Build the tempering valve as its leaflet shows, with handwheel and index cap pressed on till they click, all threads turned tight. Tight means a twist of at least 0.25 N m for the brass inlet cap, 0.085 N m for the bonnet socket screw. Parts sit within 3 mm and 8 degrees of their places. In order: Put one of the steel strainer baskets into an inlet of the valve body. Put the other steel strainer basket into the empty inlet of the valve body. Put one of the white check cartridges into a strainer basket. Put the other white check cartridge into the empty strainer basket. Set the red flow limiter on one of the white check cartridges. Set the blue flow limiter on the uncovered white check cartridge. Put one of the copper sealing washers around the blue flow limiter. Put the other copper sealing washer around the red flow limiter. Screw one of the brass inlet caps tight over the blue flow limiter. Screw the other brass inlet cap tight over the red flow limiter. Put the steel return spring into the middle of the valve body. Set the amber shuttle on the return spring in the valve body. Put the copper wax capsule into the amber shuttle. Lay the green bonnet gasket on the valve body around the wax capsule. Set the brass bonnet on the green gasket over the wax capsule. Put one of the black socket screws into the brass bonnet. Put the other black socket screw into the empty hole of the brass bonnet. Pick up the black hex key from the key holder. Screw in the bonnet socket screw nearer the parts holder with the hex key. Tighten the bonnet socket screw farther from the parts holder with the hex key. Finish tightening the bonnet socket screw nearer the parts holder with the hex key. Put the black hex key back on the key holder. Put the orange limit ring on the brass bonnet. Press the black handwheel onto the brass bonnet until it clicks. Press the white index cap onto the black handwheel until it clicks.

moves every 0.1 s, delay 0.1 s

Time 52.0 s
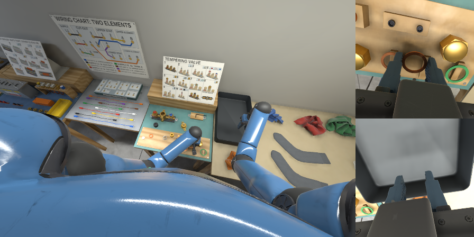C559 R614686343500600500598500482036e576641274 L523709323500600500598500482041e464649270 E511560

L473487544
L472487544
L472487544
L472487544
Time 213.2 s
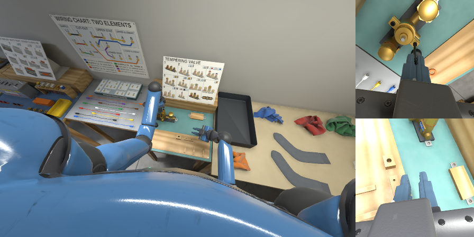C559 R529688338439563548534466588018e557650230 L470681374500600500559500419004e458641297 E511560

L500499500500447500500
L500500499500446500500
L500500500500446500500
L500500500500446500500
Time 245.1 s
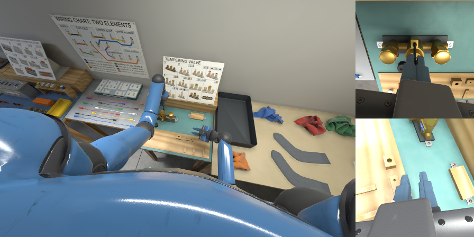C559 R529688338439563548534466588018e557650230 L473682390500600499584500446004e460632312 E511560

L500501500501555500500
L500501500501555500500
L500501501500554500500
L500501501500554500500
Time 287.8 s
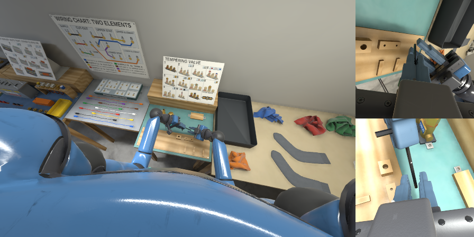C559 R523694342440563549535466587018e558650234 L513683342571570499570429501004e453650265 E511560

hold
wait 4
L500500500500500500516
hold
hold
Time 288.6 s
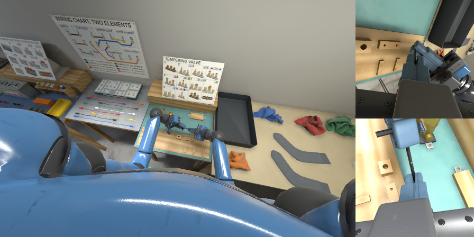C559 R523694342440563549535466587004e558650234 L513683342571570499570429501004e453650265 E511560

hold
hold
hold
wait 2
R507507499 L493493500
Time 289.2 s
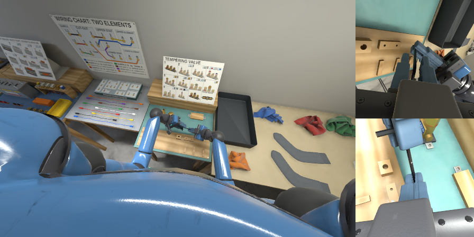C559 R523694342440563549535466587004e558650234 L513683342571570499570429501020e453650265 E511560

R515514500 L486488500
R520515505500500499500 L480491499501500502500
R522513512499500496500 L474498499501500504500
R525511522497501491500 L467509499501501508500
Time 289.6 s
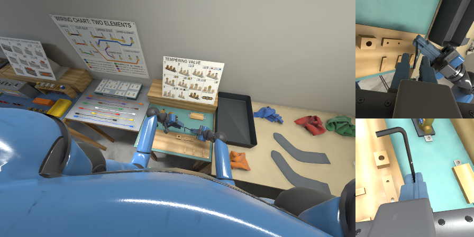C559 R528699343440564549535466587004e557650236 L507680342571571500571429501020e452650264 E511560

R528508531494502485500 L461520499502503513528
R531506537492502480500 L456527499503504517500
R533505539490502477500 L453530499503504521500
R533504538489503475500 L452531498502504523500
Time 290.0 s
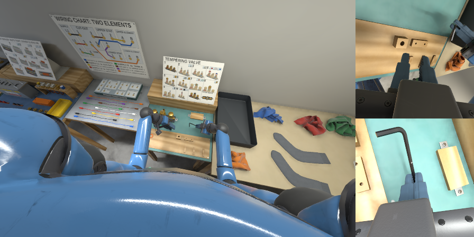C559 R542703358459581543528467590004e559648256 L488689341554584500584446495021e452650262 E511560

R533504538489503475500 L452530498502505524500
R531505537490502477500 L452529498502506524500
R527507535491501481500 L452528498502505523500
R519513531493501485500 L453527498502504520500
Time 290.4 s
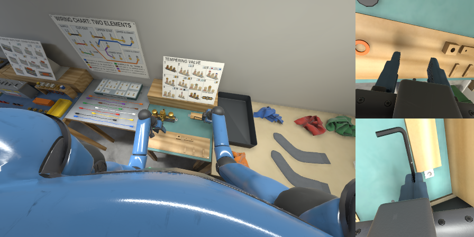C559 R556706375492595529520473594004e559640281 L467702340522598499597478487048e452650260 E511560

R511518525496501490500 L458525499501504516500
R506519517498500495500 L468519499500503511500
R502518510 L478512499500501507500
R501514505 L489506499
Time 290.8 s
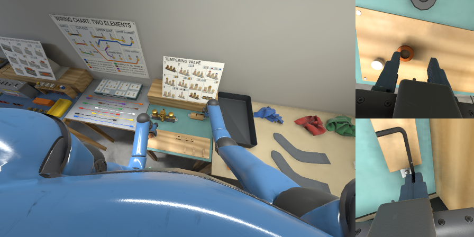C559 R561712384504597523518476596004e558632293 L452711339503600500598497483048e452650260 E511560

R501509502
R500504500
hold
R500500500
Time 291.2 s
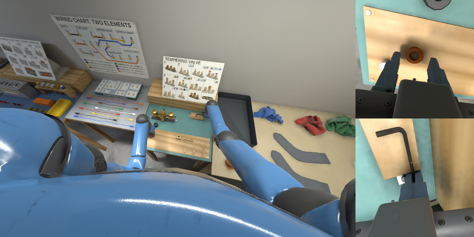C559 R561717386504597523518476596004e558628298 L449712339500600500598500483048e451650260 E511560

L500500500
hold
R500500500500500500510
hold
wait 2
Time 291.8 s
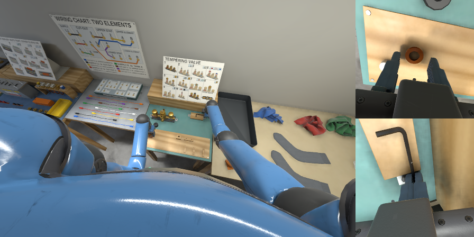C559 R561717386504597524518476596004e558628298 L449713339500600500598500483048e452650260 E511560

hold
hold
hold
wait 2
R499490497
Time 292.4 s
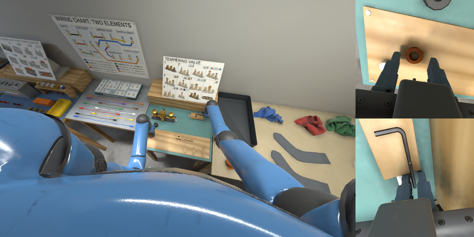C559 R561717386504597524518476596014e558628298 L449713339500600500598500483048e452650260 E511560

R499478494
R498464491500501500500
R498455489500503500500
R498454488499509502500
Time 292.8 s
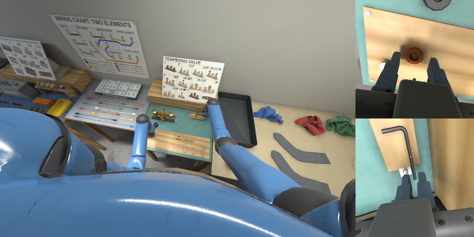C559 R561708383504597524518476595014e558634291 L449713339500600500598500483048e451650259 E511560

R499458488498515504500
R505467487498517505500
R513477486497518504500
R523488482497521505500
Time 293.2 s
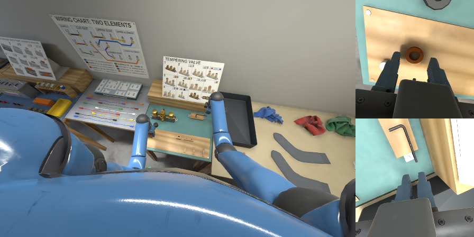C559 R561690378504598522537479591014e558637286 L449713339500600500598500483048e452650260 E511560

R532494478497525506540
R539498474496531506540
R543499472495535506540
R544499471495537505540
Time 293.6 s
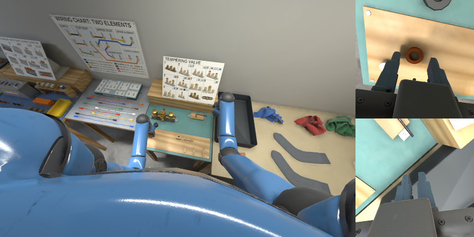C559 R577686367502599514575489566014e565640280 L449712339500600500598500483048e451650260 E511560

R544500470495537505540
R544499471495536504540
R544499471494534503540
R543499472495529502533
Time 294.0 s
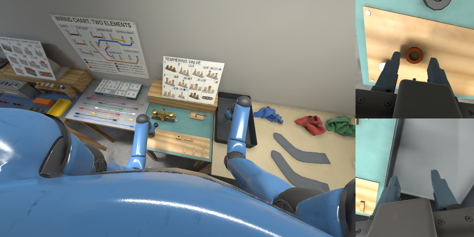C559 R594686356501600507597498523061e570641277 L449713339500600500598500483048e452650260 E511560

R540499474496524501500
R531500479497517500500
R521500486498510500500
R510500493499504500500
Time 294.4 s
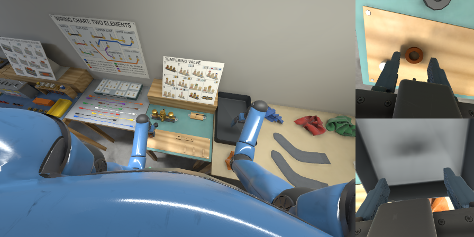C559 R612686344500600500599500484094e576641274 L449712339500600500598500483048e451650260 E511560

R503499498
hold
hold
hold
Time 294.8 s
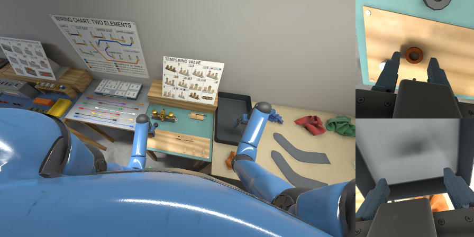C559 R614686343500600500598500482094e576641274 L449713339500600500598500483048e452650260 E511560

hold
L500507500
L500513500501501500500
L499513500
L499509499500500500500
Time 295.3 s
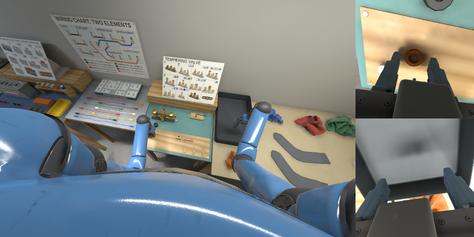C559 R614686343500600500598500482094e576641274 L449716339500600500598500482048e451650259 E511560

L500505499
hold
hold
L500499500500500500482
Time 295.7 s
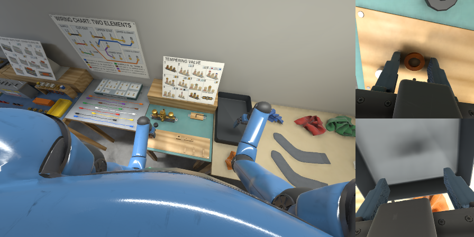C559 R614686343500600500598500482094e576641274 L449718339500600500598500482048e451650260 E511560

hold
L500500500
hold
hold
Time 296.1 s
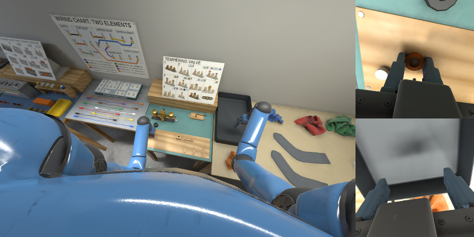C559 R614686343500600500598500482094e576641274 L449718339500600500598500482033e451650260 E511560

hold
L501492502500500500497
L504482507
L510475519
L515473529
